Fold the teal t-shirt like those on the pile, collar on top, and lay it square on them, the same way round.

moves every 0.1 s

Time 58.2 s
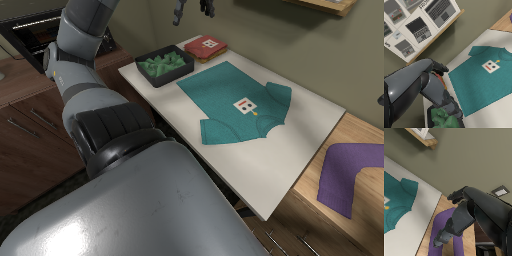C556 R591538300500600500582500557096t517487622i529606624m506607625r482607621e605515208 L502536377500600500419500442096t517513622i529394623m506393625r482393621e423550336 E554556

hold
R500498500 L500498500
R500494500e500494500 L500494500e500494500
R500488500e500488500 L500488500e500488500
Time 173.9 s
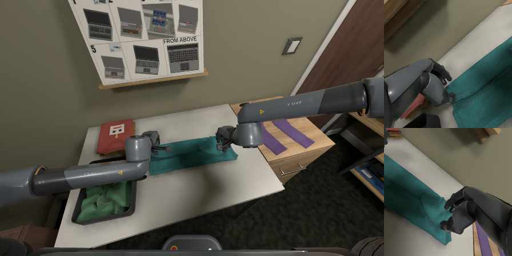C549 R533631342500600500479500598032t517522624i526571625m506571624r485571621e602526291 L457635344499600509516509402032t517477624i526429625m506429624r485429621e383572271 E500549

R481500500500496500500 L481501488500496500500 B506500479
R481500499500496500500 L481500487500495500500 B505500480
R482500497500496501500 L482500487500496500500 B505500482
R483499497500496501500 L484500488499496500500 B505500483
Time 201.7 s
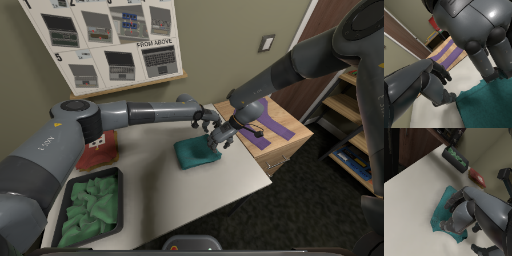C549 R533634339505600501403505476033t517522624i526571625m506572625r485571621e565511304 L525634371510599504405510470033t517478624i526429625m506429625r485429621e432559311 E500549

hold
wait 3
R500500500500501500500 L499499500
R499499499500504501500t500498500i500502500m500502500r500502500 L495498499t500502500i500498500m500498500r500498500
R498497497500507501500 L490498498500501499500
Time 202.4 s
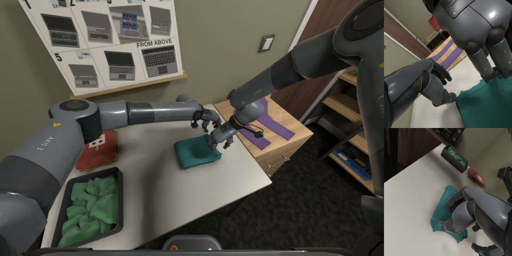C549 R532634339505600501402505478033t517522624i526571625m506572625r485572621e566511304 L524634371510599504405510470033t517478624i526428625m506428625r485428621e431559311 E500549

R497496496500508501500i500502500 L488498496m500498500r500498500
R496497495501509501500e509495495 L487497496500501499500
R496497496501510501500e510495495 L488498497500502499500
R497497496500510501500 L488498497
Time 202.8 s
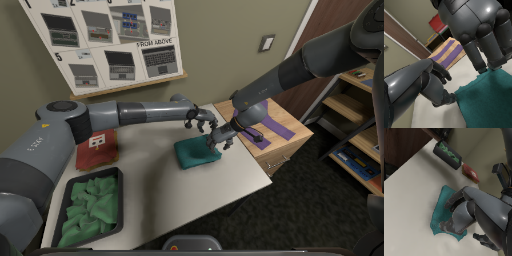C549 R531633337504600501400504492037t517520624i526573625m506573625r485573621e569508302 L519633370511599504405512472036t517479624i526427625m506427625r485426621e425559310 E500549

R497497496500510501500 L487498497500501500500
R497498496501510501500 L486498497500501499500
R496497496501511501500 L486498497500502499500
R495497496501511501500 L487498496
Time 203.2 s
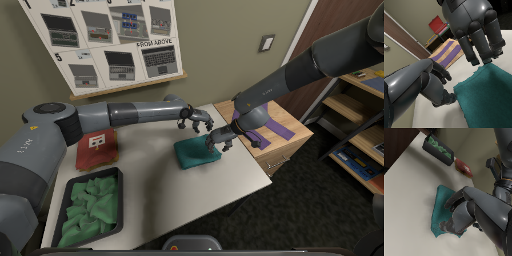C549 R530632336503600502400503506037t517520624i526573625m506573625r485573621e572506300 L514632368512599504404513473036t517479624i526427625m506427625r485426621e419559308 E500549

R495498496501511501500 L487498496500502500500
R496498496500511502500 L487499496500502499500
R496498496500511502500 L487499497e490499496
R495498495501512501500 L486498497500501499500e490498496
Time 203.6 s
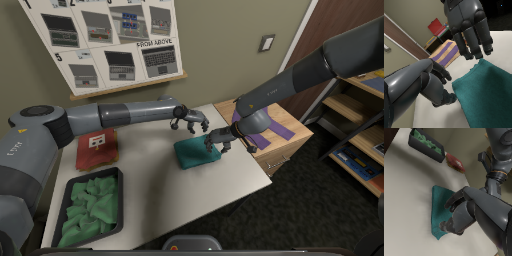C549 R527631334501600502403500525037t517520624i526573625m506573625r485573621e575505298 L507632367513599503404514476036t517479624i526427625m506427625r485426621e414559306 E500549

R495498495501512501500 L487498496500502499500e489497495
R495499496500512502500 L486499496500502499500e490500495
R495499496500512502500 L487499496
R495498497501512501500 L487499497500502500500
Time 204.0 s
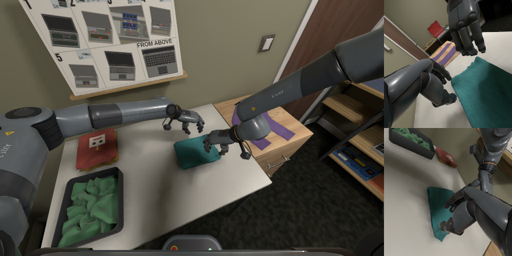C549 R525630332500600503409498542037t517520624i526573625m506573625r485573621e581506297 L502631365515599503404515479036t517479624i526427625m506427625r485426621e410558304 E500549

R494499496501513501500 L488499497500502499500
R494500496501513502500 L488499497500502499500
R494499496501513502500 L488500497500502499500
R494499496501513502500 L488499497500502499500
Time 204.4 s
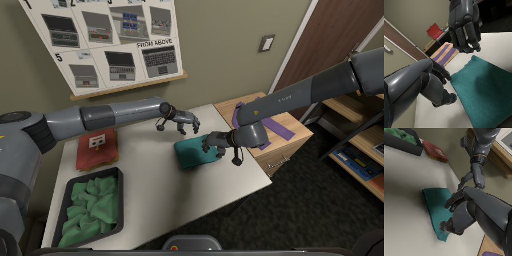C549 R523630331499600505418496557037t517520624i526573625m506573625r485573621e591512294 L497631364516599503403516481036t517479624i526427625m506427625r485426621e406559301 E500549

R493500496500513501500 L489499497500502499500
R493500497500513501500 L489500497
R493499497501513502500 L489501497500502499500
R493499496501513502500 L490499497
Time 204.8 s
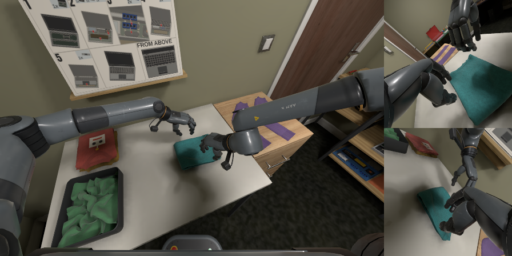C549 R519630330498600505431495572037t517520624i526573625m506573625r485573621e598521293 L492631363518598503403518484036t517479624i526427625m506427625r485426621e402560298 E500549

R493500496501513501500 L490499498500502499500
R493500497501513501500 L491500498
R493500497501513502500 L492500498500502499500
R492500497501513502500 L492500497500502499500
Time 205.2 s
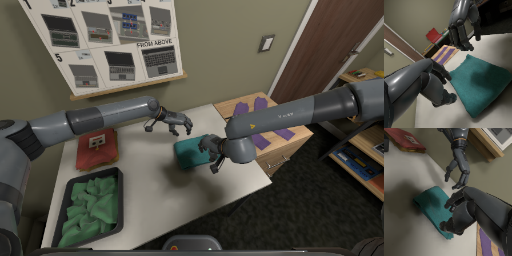C549 R516630328497600508449492586037t517520624i526573625m506573625r485573621e600528294 L488631362519598503403520487036t517479624i526427625m506427625r485426621e400561296 E500549

R492500497501513501500 L492500498500502499500
R492500497501514501500 L493500499500502499500
R492500497502514501500 L494501498500502499500
R492501497502513500500 L495500498500502499500
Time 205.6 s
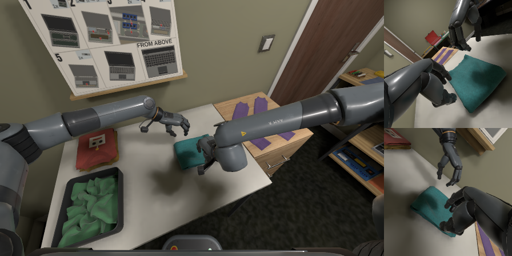C549 R513629328497599510468489594037t517520624i526573625m506573625r485573621e596533298 L485631361521598502403521490036t517479624i526427625m506427625r485426621e398562295 E500549

R492501497502513499500 L495500499500502499500
R491501497503513499500 L495501499500502499500
R491502498503513499500 L495501498500502499500
R491502498503513499500 L495501498500502498500
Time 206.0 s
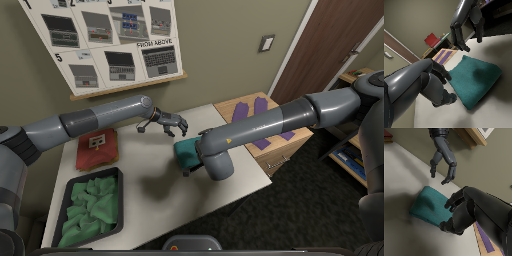C549 R509630327500599514488486598037t517520624i526573625m506573625r485573621e588539304 L483631360523597502403523493036t517479624i526427625m506427625r485426621e397563294 E500549

R491502498503513499500 L495502498500502498500e499499500
R491502499503513499500 L495502499500502499500e499501499
R491503499503513499500 L496502499500502499500e499503498
R491503499503512499500 L496503498
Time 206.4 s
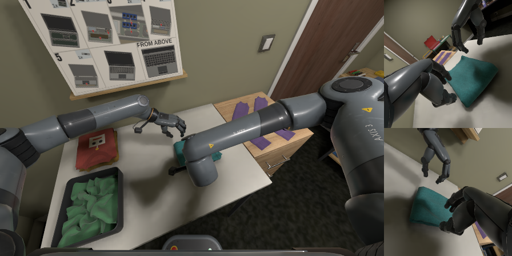C549 R506630327504598518505482598037t517520624i526573625m506573625r485573621e578545309 L481632360525597501403525496036t517479624i526427625m506427625r485426621e397564293 E500549

R490503499502512499500 L496503499500502498500
R490504499502512499500e472507507 L496503499
R490504499503512499500e468501507 L497503498500502499500
R491504500503512499500e467499505 L497503498500502499500
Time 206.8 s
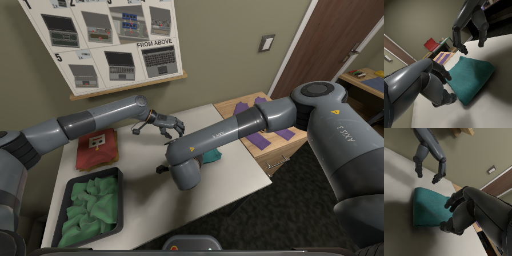C549 R501632326509597520525478594037t517520624i526573625m506573625r485573621e566549312 L479633359527596500404527499036t517479624i526427625m506427625r485426621e397566292 E500549

R491504500503512499500e469498504 L497504498500502498500
R491503500503512500500e469498502 L497504499
R491504500502511500500e472498501 L497504499500501499500
R491504501502511499500e471500499 L498503499500502499500
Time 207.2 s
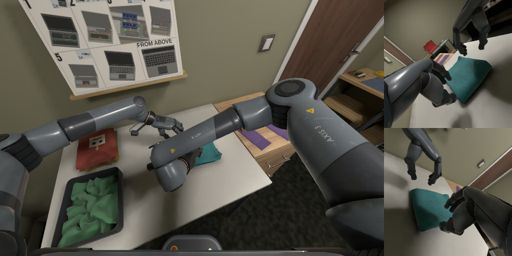C549 R498634326514597522541474588037t517520624i526573625m506573625r485573621e553548313 L478635358529596500404529501036t517479624i526427625m506427625r485426621e397567291 E500549

R491504501502511499500e472500498 L498503499500502499500
R491504501502511499500e473500497 L498504499500502499500
R491504501502511500500e474500496 L498504499500501499500
R491504501502510500500 L499504499500501498500
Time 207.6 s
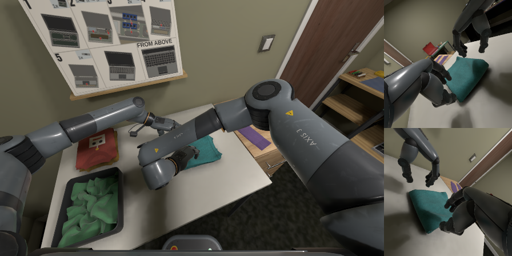C549 R494636327519596522555471578037t517520624i526573625m506573625r485573621e542548312 L477637358531595499405531503036t517479624i526427625m506427625r485426621e397569291 E500549

R491504501502510500500 L499503499
R491504501502510499500 L500503499500502499500
R492505501502509499500 L500504499
R493505501502509500500e485506495 L500504499500502499500
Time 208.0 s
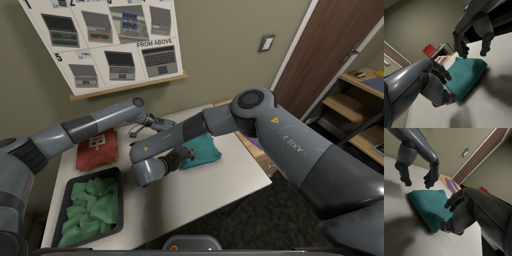C549 R490638328523595522565468569037t517520624i526573625m506573625r485573621e535553310 L477638358533594498406533505036t517479624i526427625m506427625r485426621e398571291 E500549

R493504501502509500500e482504494 L499504500
R493503501502508500500e483503494 L499503499500501499500
R495502500 L500502499
R498500500
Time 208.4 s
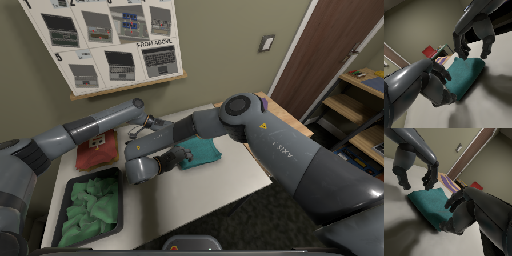C549 R488639328526594522572466560037t517520624i526573625m506573625r485573621e529554308 L477639357534594498406534507036t517479624i526427625m506427625r485426621e399572291 E500549

R501500500500500500500
hold
R500500500
hold
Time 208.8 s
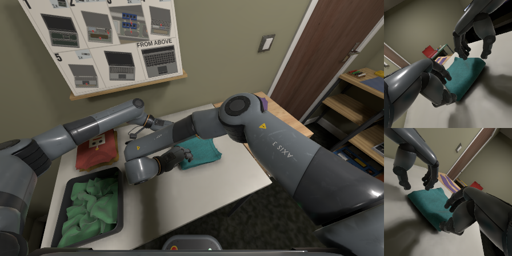C549 R487639328526594522572466560037t517520624i526573625m506573625r485573621e529554308 L476639357534594498406534507036t517479624i526427625m506427625r485426621e399572291 E500549

R500501500
R500502500 L500502500
R500504500 L501505499
R500506500 L501506499
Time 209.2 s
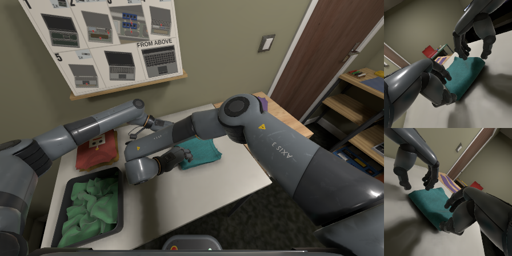C549 R487640328526594522572466560037t517520624i526573625m506573625r485573621e528555308 L477640357534594498406534507036t517479624i526427625m506427625r485426621e399572291 E500549

R500507500 L501506499
R500508501 L501507499
R500508501 L501508499
R501508501 L501508499
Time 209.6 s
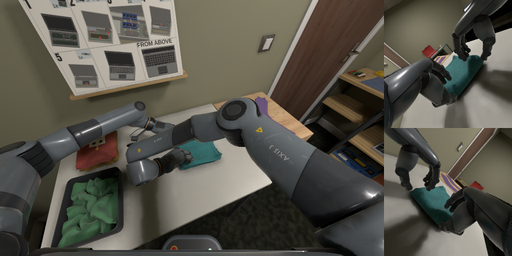C549 R487644328526594522572466560037t517520624i526573625m506573625r485573621e528557307 L477644357534594498406534507036t517479624i526427625m506427625r485426621e400574291 E500549

R501508501 L502507499
R500508501e502508499 L502507499
R500508501e503509499 L502507498
R502507501e502508499 L503507499
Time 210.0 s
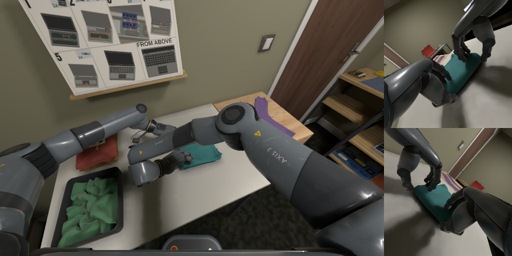C549 R488647329526594522572466560037t517520624i526573625m506573625r485573621e528560306 L478646357534594498406534507036t517479624i526427625m506427625r485426621e401576291 E500549

R502506501 L504506500
R503506501 L504506500
R503505502 L504505500
R503504502 L503503500
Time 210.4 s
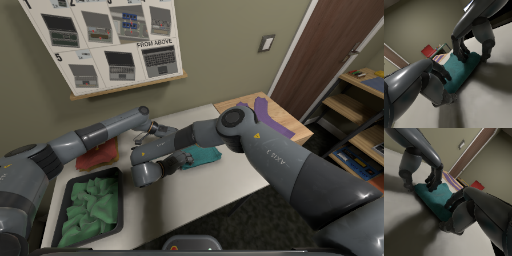C549 R489650330526594522572466560037t517520624i526573625m506573625r485573621e528562306 L479649356534594498406534507036t517479624i526427625m506427625r485426621e403577292 E500549

R503502501 L502502500
Lt499501500
R501501501
L502502500
Rt500499500
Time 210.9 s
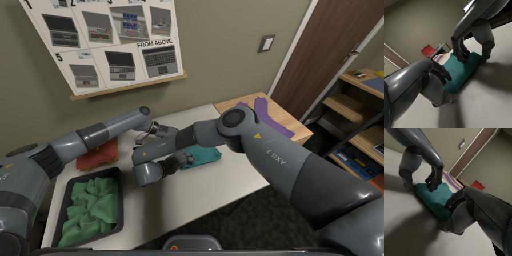C549 R489651330526594522572466560037t517521624i526573625m506573625r485573621e529562307 L480650357534594498406534507037t517480623i526427625m506427625r485426621e403578292 E500549

hold
Rt500503500i500497500m500497500r500496500 Lt500498500i500503500m500503500r500503500
R501501501t500505500i499494500m500495500r501494500 Lt500495500i500505500m500506500r500505500
R502501501m500495500 L502503500i500505500
Rt500504500i499494500m500495500r501494500 Lt500496500i500505500m500506500r500505500
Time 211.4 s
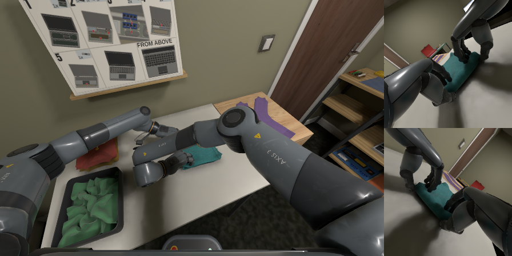C549 R490651330526594522572466560028t517524623i525568625m506569625r486568621e529562306 L480650357534594498406534507029t517476623i526431625m506431625r485430621e404578292 E500549

R501501500t500504500i499494500m500495500r501494500 Lt500497500i499505500m500506500r500505500
Rt500504500i499494500m500495500r501494500 L501502499t500497500i499505500m500506500r500505500
R500501500t500504500i499494500m500494500r501494499 Lt500497500i499506499m500506499r500505500
R500501500t500504500i499493500m500494500r501494499 L501502500t500497500i499506499m500506499r500505500
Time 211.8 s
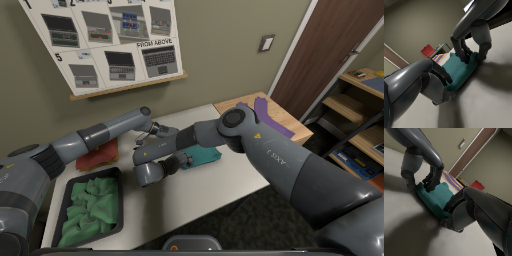C549 R490651330526594522572466560017t517529624i525561625m506563625r486561621e529562306 L480650357534594498406534507018t517472623i525438625m506438625r486437621e404578292 E500549

R501501500t500505500i499493500m500494500r501494500 Lt500496500i499505500m500506499r500505500
R501501500t500505500i499492499m500494499r500495500 L501502500t500496500i500504500m500505500r500505500
R501502500t500506500i499492499m500493499r500495500 Lt500496500i500505500m500506500r500505500
R501502500t500507499i499492498m500493499r501494500 L500503501t500495500i499506500m500506500r500505500
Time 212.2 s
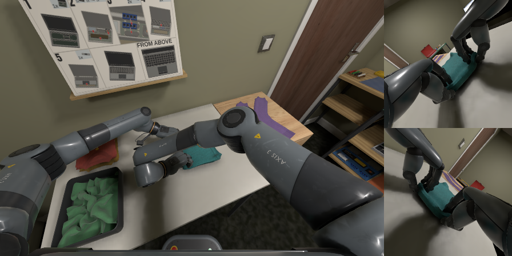C549 R490651330526594522572466560009t517531624i524555626m506557625r487555621e529562307 L481650357534594498406534507011t517469624i525442625m506443626r487443621e404578292 E500549

R501502500t500503499i499492498m500494499r501494500 Lt500495500i499506500m500507499r500505500
Ri500496499m500493499r501494499 L500503501t500495500i499507500m500508499r500505500
R501503501t500505499m500498499 Lt500498499i499509498m500503498r500505500
Rt501518495i499490496m500495497 L500504501t500496499i499506498m500505498r500505500
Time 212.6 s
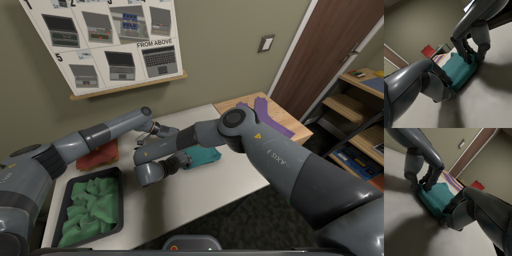C549 R490651331526594522572466560008t517531624i524554626m506555626r487550621e529562307 L481650357534594498406534507008t517469624i524446626m506445626r487449621e404578293 E500549

R501503500t503531488i499482492m500491495 Lt501482495i499512496m500508496
Rt504539482i498477489m500488494 Lt503469488i498518492m500512494
Rm500488494 Lt505461482i498524489m500515493
Lt505463482i498524488r500501500
Rt505537482i498475489m500487494
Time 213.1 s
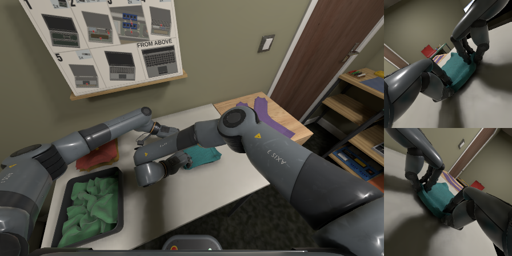C549 R491651331526594522572466560004t517535624i524554626m506555625r487550621e529562307 L482650357534594498406535507003t516465624i524446626m506445626r487452621e404578293 E500549

Lt505463482i498525488m500516492
Ri498475488
Rt505538481i498475488m500486493
hold
R500502500 L498503501
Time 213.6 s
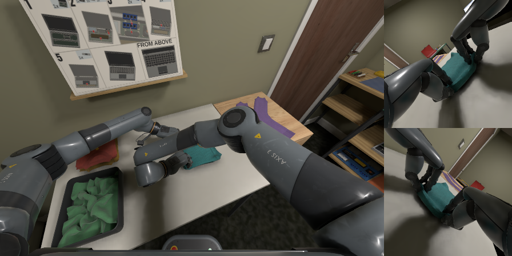C549 R491651331526594522572465560003t517534624i524553626m506555626r487550621e529562307 L481650357535594498406535507003t516465624i524446626m506445627r487453621e404578293 E500549

R501499499 L499500501
R502496499 L500497502
R503493499 L500494502e497493501
R503491498 L501491501500499500500i498526488e496491502
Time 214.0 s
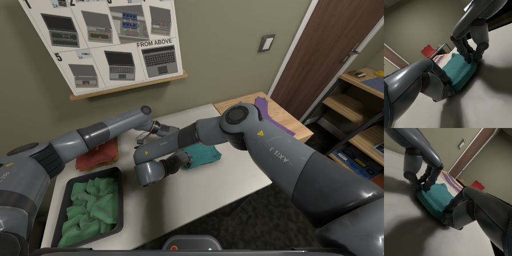C549 R491649330526594522572466560003t517534624i524553626m506554626r487550621e530560307 L482649357534594498406534507003t516465624i524446626m506445627r487453621e404577293 E500549

R504489499500499500500 L502488499e495492500
R504488499 L503487499500499500500m500516492
R504487499500499500500 L503486500500499500500t506463482
R505486499500499500500 L504486499500499500500
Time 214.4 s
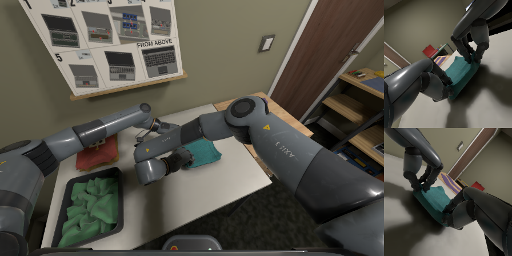C549 R493644330526594523571466561003t517534624i524553626m506554625r487550621e533557309 L483644356534594498406534505003t516465624i524446626m506446627r487453621e402574293 E500549

R506486499499498500500 L504486500500498501500
R506486499 L505486499
R507486499500498500500 L505486499500498501500
R507486499500498501500 L504486499
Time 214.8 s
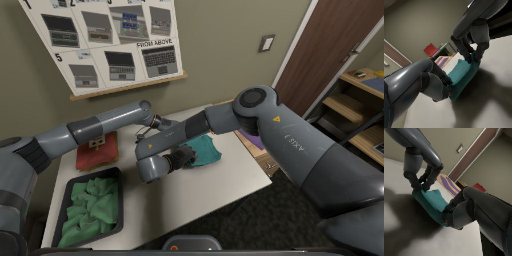C549 R496637330524594523569467564003t517534624i524553626m506554625r487550621e537551311 L485637356533594499406533502003t516465624i524446626m506446627r487453621e399571292 E500549

R507487499499498501500 L505486499499498501500
R508488500499498501500 L505487499499498501500
R508487500499498501500 L505488499500498501500
R507488499499498501500e508485502 L506489499500498501500e497489502
